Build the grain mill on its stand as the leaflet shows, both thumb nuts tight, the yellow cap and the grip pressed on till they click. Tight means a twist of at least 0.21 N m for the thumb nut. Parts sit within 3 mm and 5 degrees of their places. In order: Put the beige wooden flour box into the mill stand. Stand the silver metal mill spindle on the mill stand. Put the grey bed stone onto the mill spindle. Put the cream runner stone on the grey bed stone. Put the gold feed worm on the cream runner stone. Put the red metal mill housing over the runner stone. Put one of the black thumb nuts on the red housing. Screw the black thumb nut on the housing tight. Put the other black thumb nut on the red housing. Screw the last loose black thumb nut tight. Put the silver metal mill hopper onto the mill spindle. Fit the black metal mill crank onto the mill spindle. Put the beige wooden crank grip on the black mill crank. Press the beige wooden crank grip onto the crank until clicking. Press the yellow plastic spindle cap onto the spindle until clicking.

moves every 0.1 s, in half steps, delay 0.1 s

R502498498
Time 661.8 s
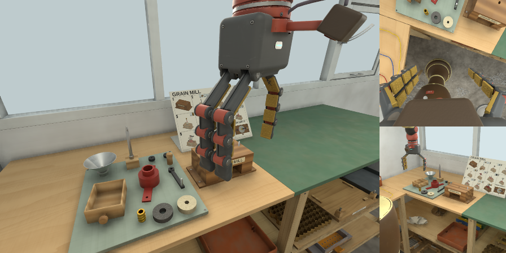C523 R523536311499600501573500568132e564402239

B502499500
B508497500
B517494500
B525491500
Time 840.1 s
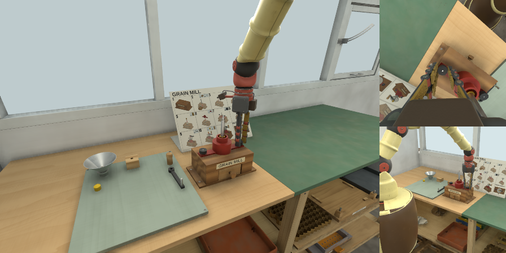C523 R550580408500600500448500414027e559443328

hold
hold
R500496498500518500500
R500496498500532500500
R501496496500528500500
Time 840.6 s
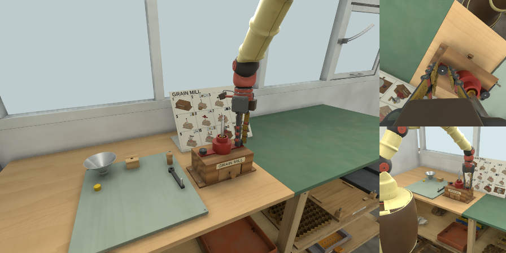C523 R550580408500600500442500418027e559444328

R501496496
hold
hold
R501496496500502500510
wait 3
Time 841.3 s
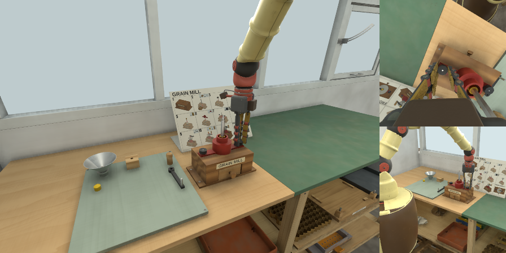C523 R550580408500600500436500423027e559443328

hold
hold
hold
hold
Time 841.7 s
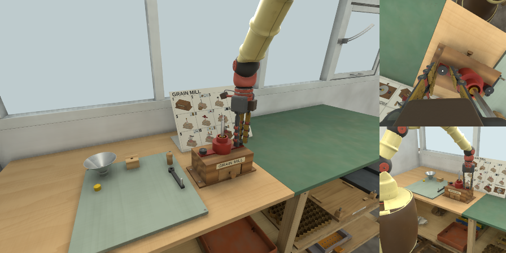C523 R550580408500600500435500424037e559443328

hold
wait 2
R501474496500500500540
R499448496500498500540
R495412497502490500540
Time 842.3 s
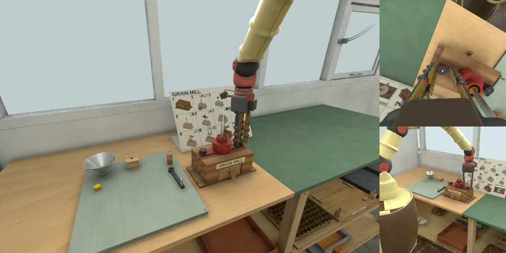C523 R550579408500600499435499424037e559443328

R487394493500482500540
R474376497500470500540
R460374496500462500540
R442378492498456500540
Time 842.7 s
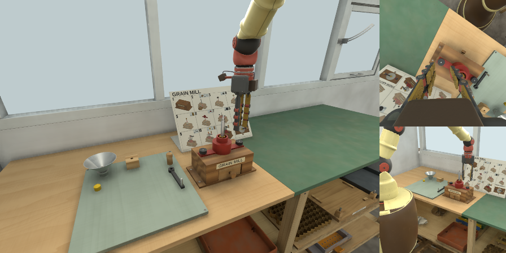C523 R547556408500600500448500415050e558430318

R425386489498452500540
R409400487498448500540
R397412487500444500540
R385428484498442500540
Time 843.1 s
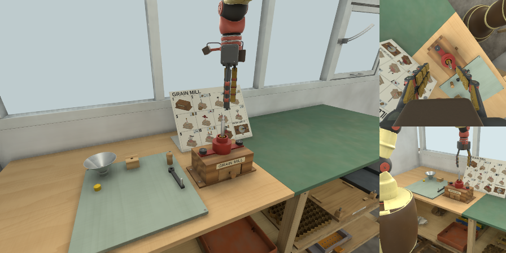C523 R531535406501600500479500402085e551423311

R379440485498442502540
R375456484498440502534
R373466484500438502500
R369478481500436502500
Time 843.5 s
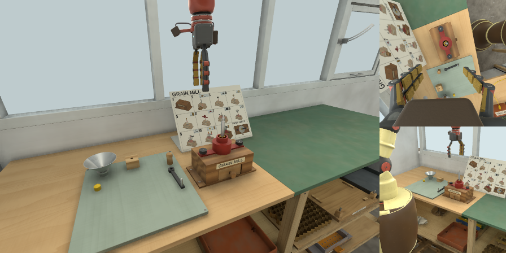C523 R506525403501600500521500402120e541423309

R367488481500436502500
R367500481500436502500
R367510483500436502500
R369522483500436502500
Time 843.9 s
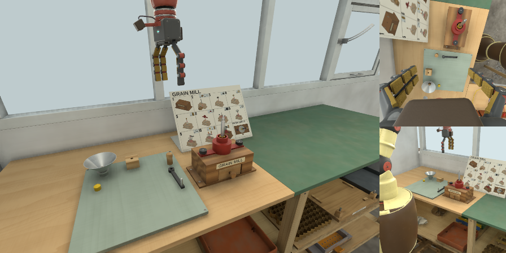C523 R483523400501600500557500418132e531427310

R371532481500438502500
R377542483500438502500
R381550484502440502500
R387564485502440502500
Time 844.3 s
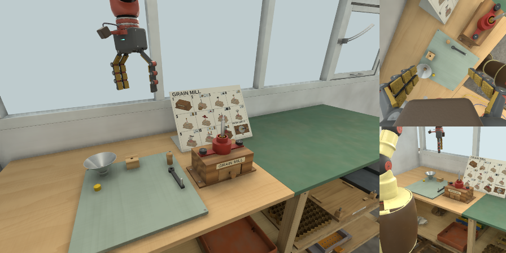C523 R456529397501600500587499451132e517438313

R393572486500442502500
R402586488500444502500
R410596490500448502500
R424608490501450504500
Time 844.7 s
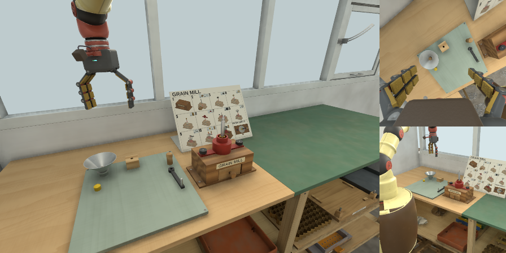C523 R433543394501600500600499491132e502454316

R440612492501454504500
R458608493502460502500
R474598497502468502500
R486582497502476502500
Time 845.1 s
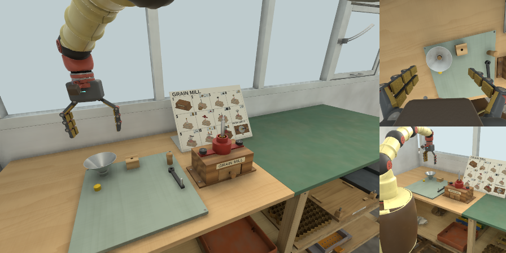C523 R419568392501600500596499527132e491478319

R496568499502482502500
R502548498500488502500
R504532499500494502500
R504516499
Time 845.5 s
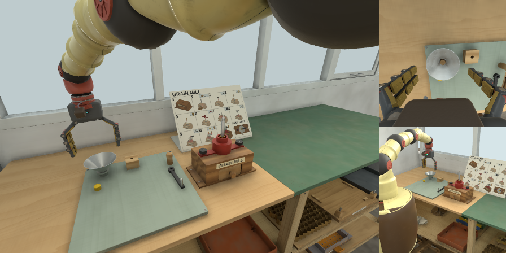C523 R417581392501600500592499538132e490486320

R505510497
hold
hold
hold
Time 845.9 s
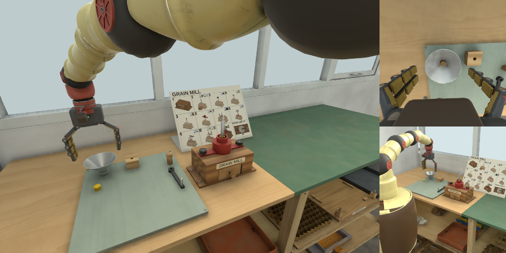C523 R416584392500600500592500538132e490487320

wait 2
R507496497
R509496498
hold
R509496498
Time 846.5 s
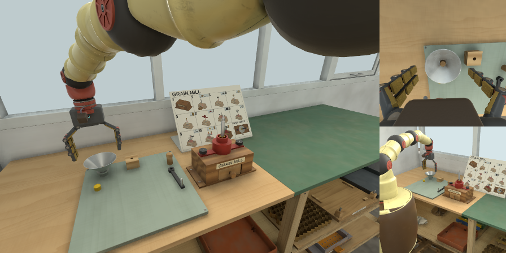C523 R417584392500600500592500538132e490487320

hold
hold
R505512497
R504530499
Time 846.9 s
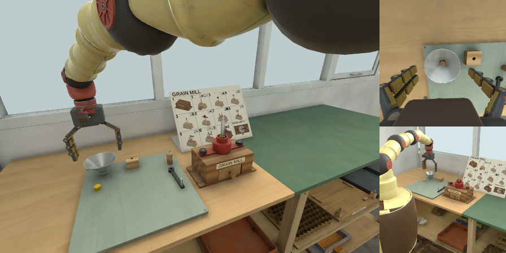C523 R417584392500600500592500538132e490487320

R506534499
R504522499
R505506497
R505502495502500502460
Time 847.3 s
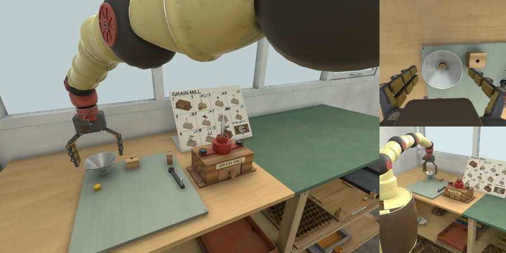C523 R417590392501600500592500538132e490491321

R505496497502500502460
R507496497500500500460
hold
R504498499500500500460
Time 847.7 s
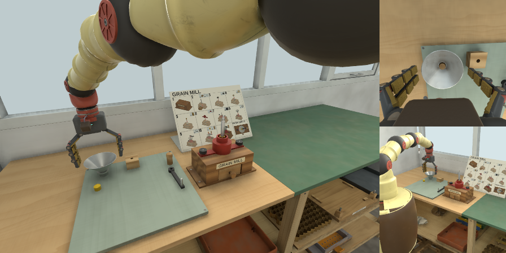C523 R417591392500600500592500538124e490491320

R504496499500500500460
R505494497500500500460
R505494495500500500490
R505494497500500502490
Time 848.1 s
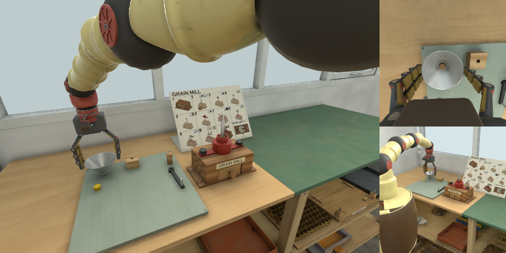C523 R417591392501600500592499538109e489491320

R507494497500500502490
hold
R505496497
hold
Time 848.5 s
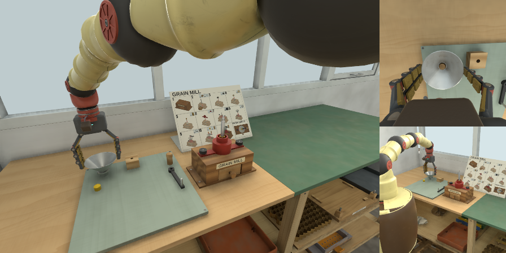C523 R417591392500600500592500538109e490491321

hold
hold
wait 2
R507474497
R507448497
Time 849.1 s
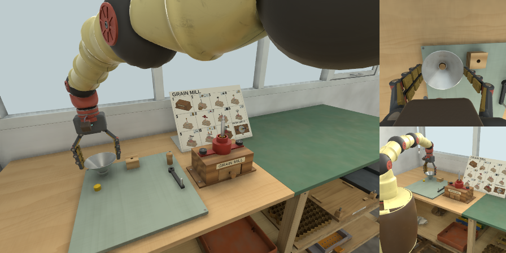C523 R417590392500600500592500538109e490490320

R509414498
R517396497
R529380500
R545378501
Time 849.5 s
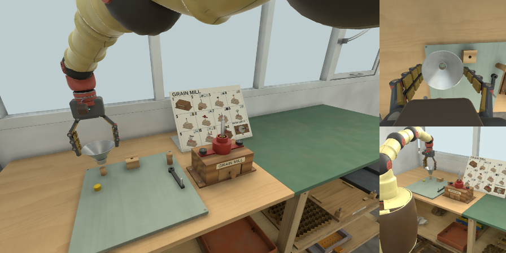C523 R419571392499600500592500538109e493475319

R565384501
R581394504
R595404505
R603414505
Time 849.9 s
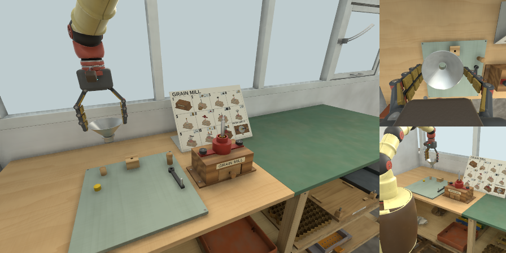C523 R434550393499600500592501538109e503454316

R611424507
R615432507
R619440508
R623446507
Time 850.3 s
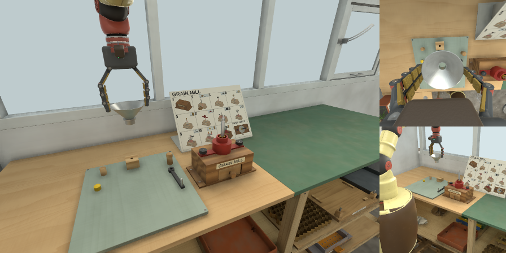C523 R453538394499600500592501538109e513441313

R625454508
R627460508
R629466508
R629470506
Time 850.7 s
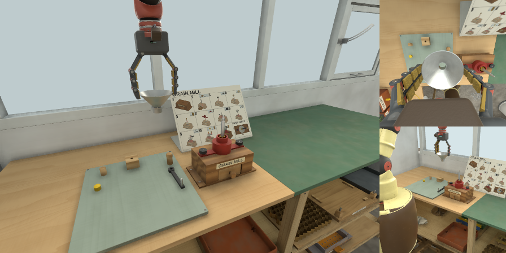C523 R481528397499600500592501538109e531427309

R629476506
R629480506
R631488507
R629494506
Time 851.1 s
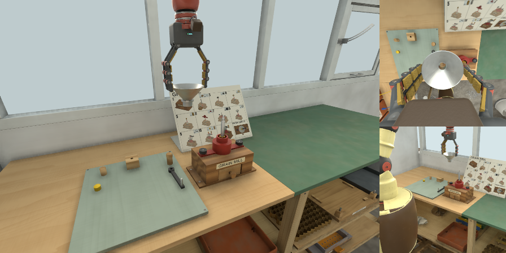C523 R507525399499600500592501538109e543420306

R617500506
R601506505
R577514502
R557522500
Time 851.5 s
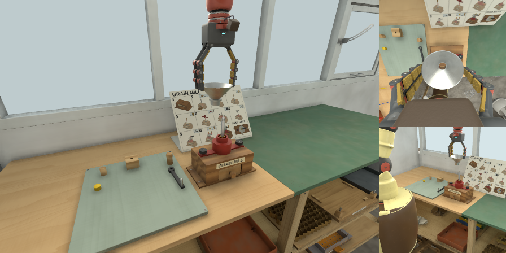C523 R528527401499600500592501538109e552418305

R531526498
R515522499
R503516496
R501506496
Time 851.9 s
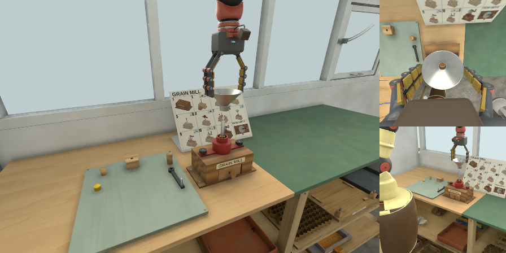C523 R532532401500600500592500538109e553420307

R499500496
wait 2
R501496496
hold
R497496495
R495496495
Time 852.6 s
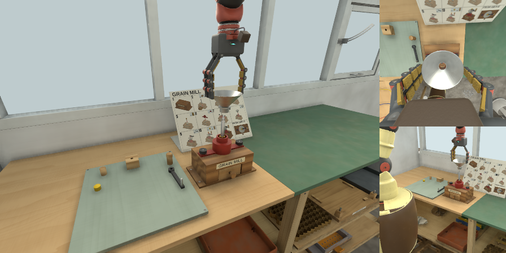C523 R532533401500600500592500538109e553420307

hold
hold
hold
R500512498
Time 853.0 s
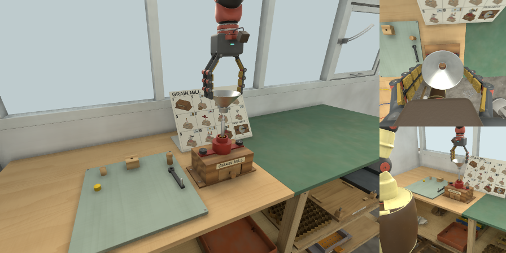C523 R532533401500600500592500538109e553420307

R500530498
R501554496
R501564496
R501566496
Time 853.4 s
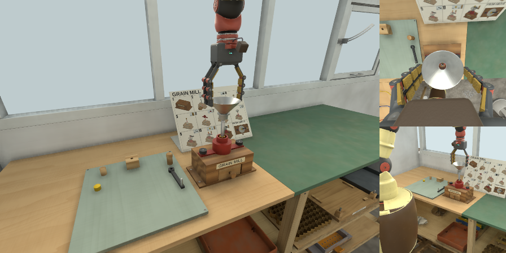C523 R532541401500600500592500538109e553422309

R501556496
R501542496
R501528496
R499516496
